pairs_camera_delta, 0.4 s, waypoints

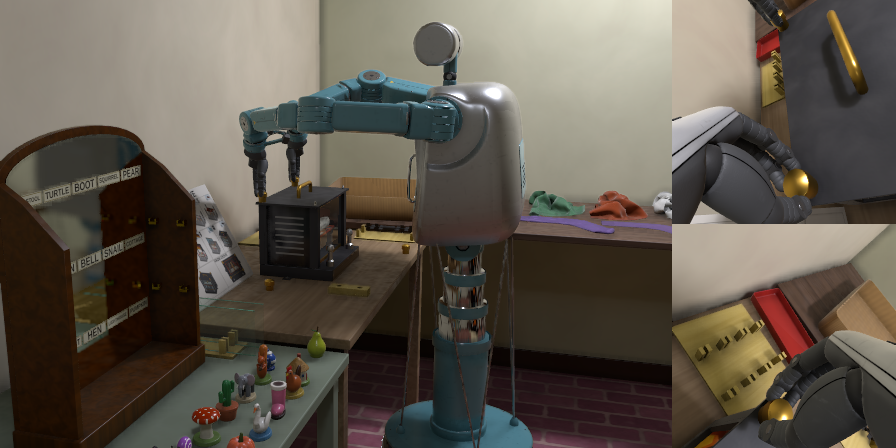R -138 -150 2479, -1 100 2, 1 -2 100, 18, tips 14 29 124, 24 60 125, 5 65 125. L -219 -92 2215, 3 100 2, 16 1 -99, 18, tips 16 -28 124, 24 -64 125, 6 -58 124. Base. Camera 644, 0 -98 -22

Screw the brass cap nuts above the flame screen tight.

R: position x=+4 y=+0 z=+0 rotation rx=-0.2 ry=+12.9 rz=+3.1 grip=-14 thumb thumb_x=+6 thumb_y=+38 thumb_z=-18 index index_x=-3 index_y=-17 index_z=-7 middle middle_x=+0 middle_y=-20 middle_z=-9 | L: position x=+4 y=+0 z=+0 rotation rx=-0.6 ry=+12.7 rz=+3.0 grip=-15 thumb thumb_x=+3 thumb_y=-36 thumb_z=-16 index index_x=-4 index_y=+22 index_z=-8 middle middle_x=-1 middle_y=+15 middle_z=-7 | base forward=+0 left=+0 turn_left=+0.0
